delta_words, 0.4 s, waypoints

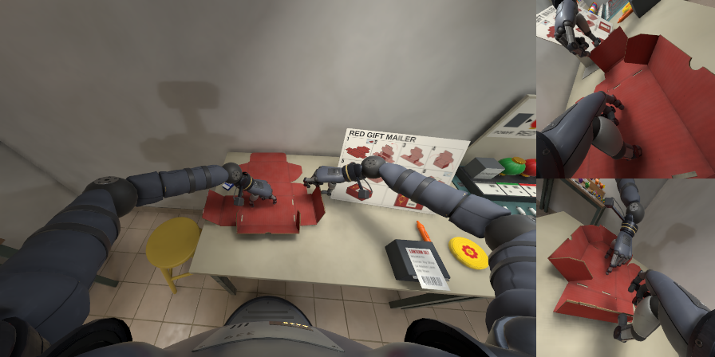R 182 570 417, -24 97 7, -93 -25 27, 28, tips 16 18 106, 16 78 107, 6 43 74, -9 40 66, -21 39 59. L -23 647 406, -2 100 1, -99 -1 -14, 52, tips 16 -3 125, 14 -96 124, 6 -43 74, -10 -40 66, -22 -39 60. Base. Head 0 50. Camera 1442, 0 76 64, 100 0 0

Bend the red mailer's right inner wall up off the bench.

R left 15 down 35 away 74 tipnear 2 cw 5 tipright 6 open 1t500498500i500500500m500501501r500500500l500500500 L left 7 down 20 near 2 tipnear 1 tipright 1 close 3t502499501i501505501m500500500r500501500l500500499 B500500500 E500500
